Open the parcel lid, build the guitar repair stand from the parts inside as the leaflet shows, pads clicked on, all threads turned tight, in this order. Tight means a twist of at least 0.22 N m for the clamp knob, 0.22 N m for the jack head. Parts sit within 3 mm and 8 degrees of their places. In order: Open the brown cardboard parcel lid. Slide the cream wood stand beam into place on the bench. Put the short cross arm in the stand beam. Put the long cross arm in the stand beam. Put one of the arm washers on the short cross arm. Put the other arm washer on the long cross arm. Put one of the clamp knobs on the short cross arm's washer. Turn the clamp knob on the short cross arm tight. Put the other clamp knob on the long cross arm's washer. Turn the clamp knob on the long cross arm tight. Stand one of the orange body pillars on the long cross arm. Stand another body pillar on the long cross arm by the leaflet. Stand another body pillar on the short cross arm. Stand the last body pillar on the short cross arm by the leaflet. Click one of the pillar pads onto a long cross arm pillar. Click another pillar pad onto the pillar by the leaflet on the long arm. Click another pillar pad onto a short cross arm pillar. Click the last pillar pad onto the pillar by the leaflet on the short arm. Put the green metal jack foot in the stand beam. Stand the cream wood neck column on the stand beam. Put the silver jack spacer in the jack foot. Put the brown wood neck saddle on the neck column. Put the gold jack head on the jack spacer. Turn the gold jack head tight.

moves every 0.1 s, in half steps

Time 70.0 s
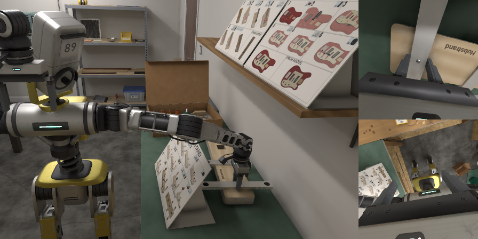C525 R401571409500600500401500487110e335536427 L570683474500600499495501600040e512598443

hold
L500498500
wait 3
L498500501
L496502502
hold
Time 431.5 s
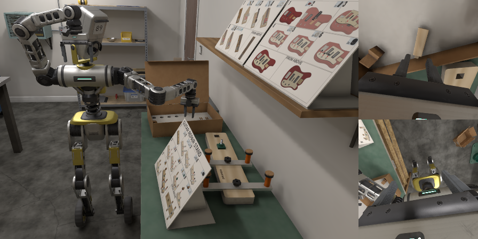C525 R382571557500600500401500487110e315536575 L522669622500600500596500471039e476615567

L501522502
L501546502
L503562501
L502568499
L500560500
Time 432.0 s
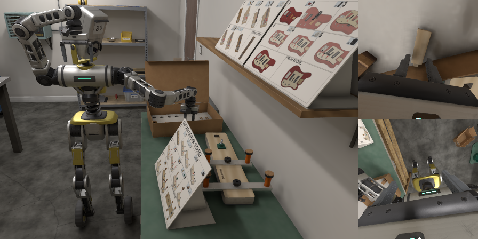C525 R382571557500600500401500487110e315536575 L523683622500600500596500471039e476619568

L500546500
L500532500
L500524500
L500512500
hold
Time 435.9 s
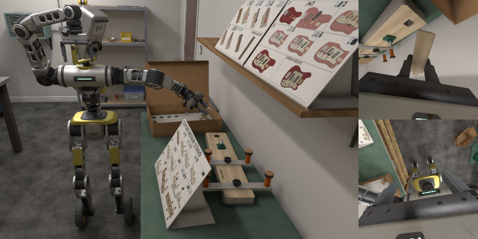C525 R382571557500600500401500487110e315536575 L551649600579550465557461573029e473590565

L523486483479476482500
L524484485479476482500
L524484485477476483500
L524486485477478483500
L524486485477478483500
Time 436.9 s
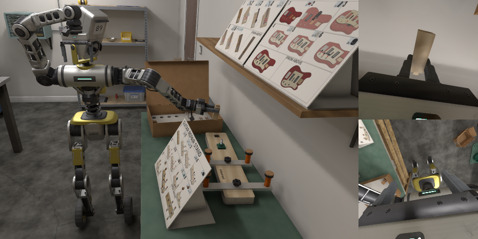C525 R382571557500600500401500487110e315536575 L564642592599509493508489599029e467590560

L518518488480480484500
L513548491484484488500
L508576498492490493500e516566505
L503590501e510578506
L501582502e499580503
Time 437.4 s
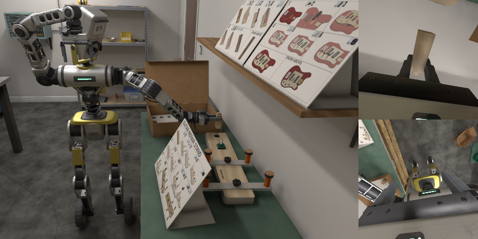C525 R382571557500600500401500487110e315536575 L567657590600499505495500600029e469606560

L500562500e488570500
L500532500e487540498
L498510501
hold
hold
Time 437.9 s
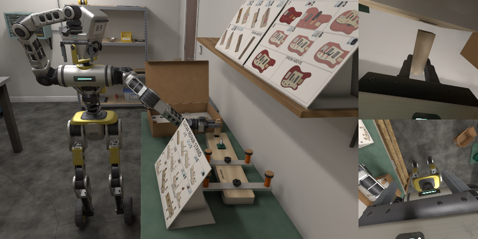C525 R382571557500600500401500487110e315536575 L567665591600500505495500600029e467616560

hold
L501502497
L501508497499500498500
L501512497501502497500e494522501
L501510497501502497500e494526501
L499510498e490522499
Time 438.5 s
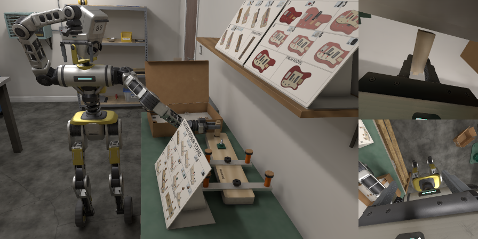C525 R382571557500600500401500487110e315536575 L567667590600498504496500600029e466620560

L500508500e490520499
L500506500e490518499
Le490516499
L502502499e490516499
L501502502e490516499
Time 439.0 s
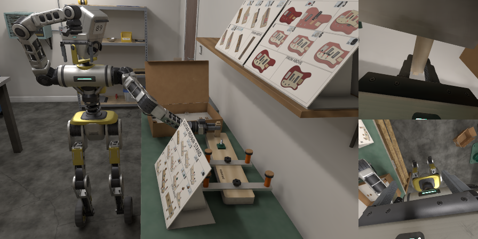C525 R382571557500600500401500487110e315536575 L567668590600498504496500600029e463624559

Le490516499
hold
L498504501e488516500
Le486518499
hold
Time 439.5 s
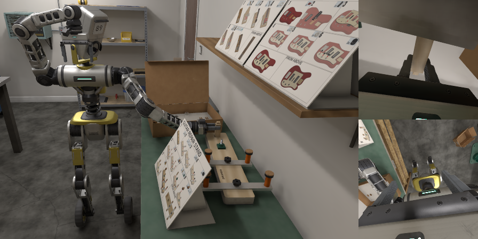C525 R382571557500600500401500487110e315536575 L567668590600497504496501600029e461628559

L500508500e489516501
L500512500e490520503
L500518500e493518504
L502502499500500500500e500498500
L502502499501500502500e501494497
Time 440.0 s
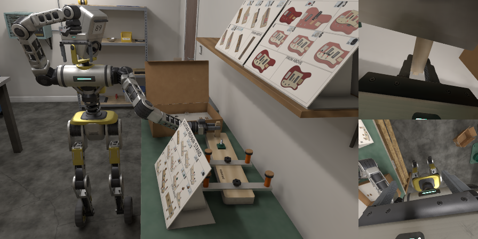C525 R381571557500600500401500487110e315536575 L567668590600497504496501600029e459631559

hold
hold
hold
L500502500501500502500
hold
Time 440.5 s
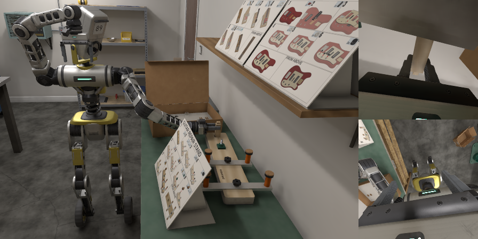C525 R382571557500600500401500487110e315536575 L567668590600497504496501600029e459630559

L496504502
L496506505
L495506503
L497506499
hold
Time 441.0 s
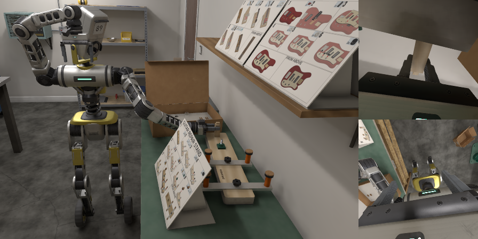C525 R382571557500600500401500487110e315536575 L567670590600498504496500600029e459631559

L500498496
L503498496
L504500498
L504500500
L503500501
L502500504500500500500
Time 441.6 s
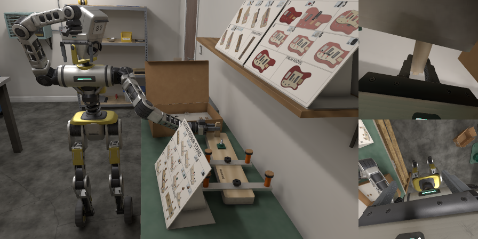C525 R382571557500600500401500487110e315536575 L567670590600498504496500600029e459631559

hold
L499500503
L496500502
hold
hold
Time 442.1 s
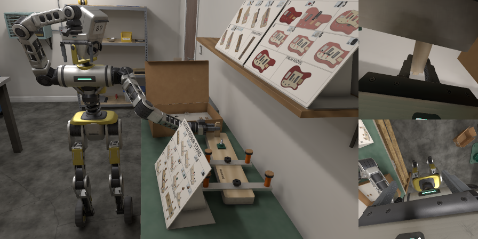C525 R382571556500600500401500487110e315536575 L567670590600498504496500600029e459631559

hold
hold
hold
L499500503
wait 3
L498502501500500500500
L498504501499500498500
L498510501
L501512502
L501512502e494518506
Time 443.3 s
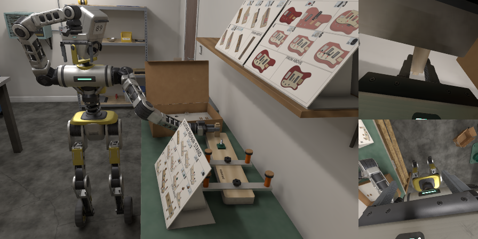C525 R382571556500600500401500487110e315536575 L567671590600497504496501600029e459632560

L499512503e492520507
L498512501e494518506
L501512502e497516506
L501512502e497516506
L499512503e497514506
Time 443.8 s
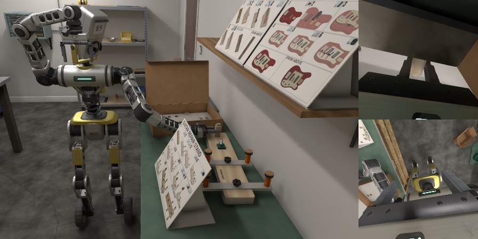C525 R382571556500600500401500487110e315536575 L567674590600497504496501600029e457637561

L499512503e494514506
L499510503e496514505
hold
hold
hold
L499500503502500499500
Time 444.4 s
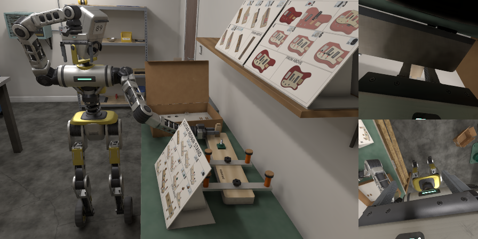C525 R382571556500600500401500487110e315536575 L566676590600497504496501600029e456639562

L498500501
L498502501504500498500
L498506501
L498510501
L499512503
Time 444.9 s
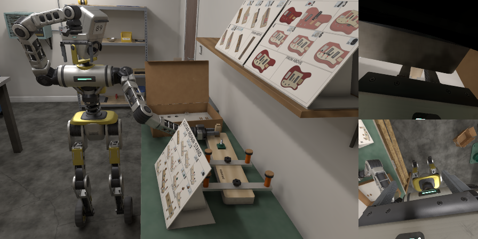C525 R382571557500600500401500487110e315536575 L566677590600496504496500600029e456640563

L499512503
L499510503
L499508503e496510505
Le493508504
hold
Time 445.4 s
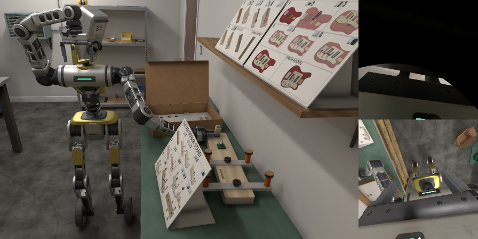C525 R382571556500600500401500487110e315536575 L566679590600496504496500600029e456642564

hold
hold
L500500500500500500500
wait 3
L500500500500500500510
L500500500500500500509
hold
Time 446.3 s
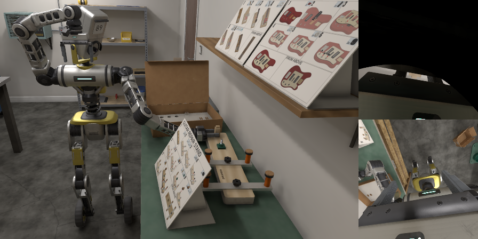C525 R382571557500600500401500487110e315536575 L566679590600496504496500600038e456643564

hold
hold
hold
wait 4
L500474500
L500446500
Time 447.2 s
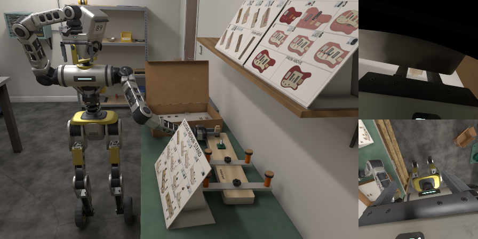C525 R382571557500600500401500487110e315536575 L566676590600496504496500600038e455642563

L500420500
L499406503501500502500e491446466
L496414514504502507500e500440470
L491432525508506511500e506444478
L485464535517512518500e518454490
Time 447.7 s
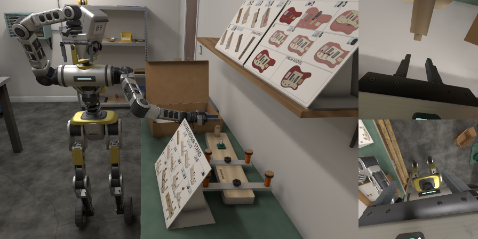C525 R382571557500600500401500487110e315536575 L565655594600502500500495600038e454628556

L482494542520514523500
L480510547522514527500
L479512548522516527500
L479512548522516527500
L477514549520516528500
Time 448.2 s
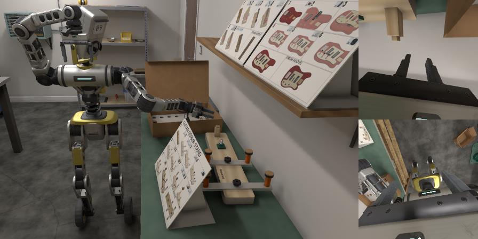C525 R382571557500600500401500487110e315536575 L559657607595528490517478596038e462622558

L477514549520514528500
L477514549522514527500
L478512551522516527500
L476512552522516527500
L476512552521514525500
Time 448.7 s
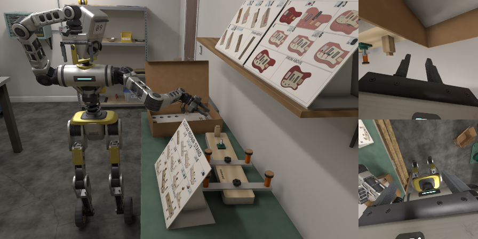C525 R382571557500600500401500487110e315536575 L552660620583554485537467587038e471623565

L476510552521514525500
L475510550522516527500
L475510550520516528500
L474510553520514528500
L475510555521514525500
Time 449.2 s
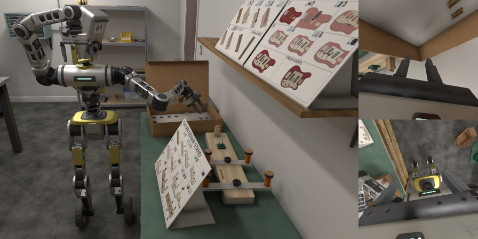C525 R382571557500600500401500487110e315536575 L545663634564575487557464574038e479627575

L474510553521516525500
L473510554522516527500
L473508554522514527500
L475508555521514525500e517520543
L475508555519516526500e515522544
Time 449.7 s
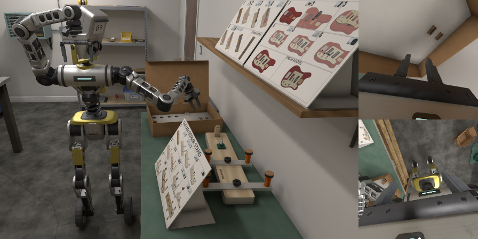C525 R382571557500600500401500487110e315536575 L537666649542590495575468557038e485632586

L474508556520516528500
L473506554522514527500
L473506554522514527500
L474506556521514525500
L474506557521514525500
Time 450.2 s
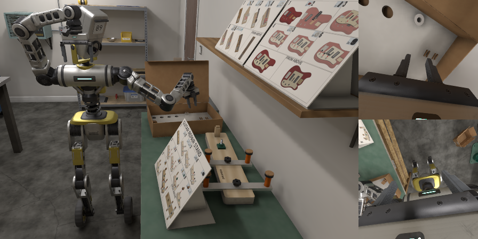C525 R382571557500600500401500487110e315536575 L530667664518598509589480541038e488635597

L474504557522514527500
L474502556522516527500
L474502556521516525500
L474504553518514524500
L480502543516510521500
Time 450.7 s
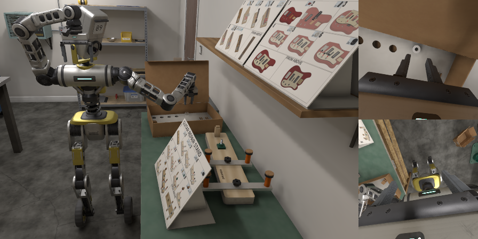C525 R382571557500600500401500487110e315536575 L523668679497597526597497525038e489638606

L487500530512508514500
L493500516507504508500
hold
hold
L500500500
L500504500
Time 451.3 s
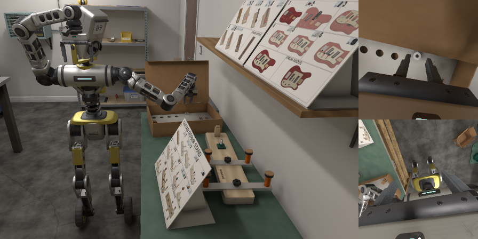C525 R382571557500600500401500487110e315536575 L521668682492595530597501523038e489639608

L500522500
L502544499
L503564501e485524497
L503572501
L500562500
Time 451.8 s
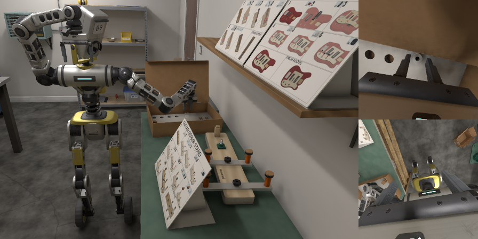C525 R382571557500600500401500487110e315536575 L522683682492595530597501523038e486643607

L502546499
L500532500
L500524500
L500512500
L500504500
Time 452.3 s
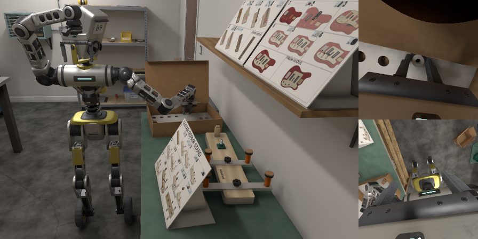C525 R382571557500600500401500487110e315536575 L522690682492595530597501523038e485646607

L500500500
hold
L500498500500500500462
hold
L500500500
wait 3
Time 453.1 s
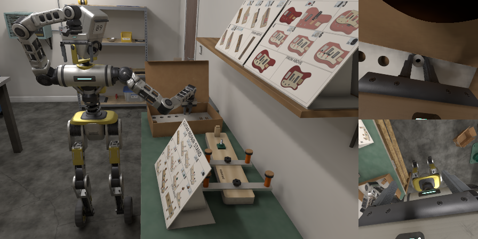C525 R382571557500600500401500487110e315536575 L522689682492595530597501523026e485646607

L500472500
L501444497
L503422489500504500500
L509416475500508500500
L516434455500520500500
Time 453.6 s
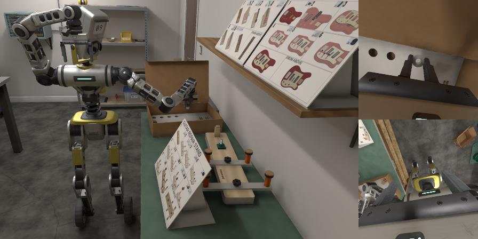C525 R382571557500600500401500487110e315536575 L523674679494595530598500520026e487642605

L522462440500532500500
L527482428500536500500
L528490423500538500500
L529494420500538500500
L528494418498538501500e481498453
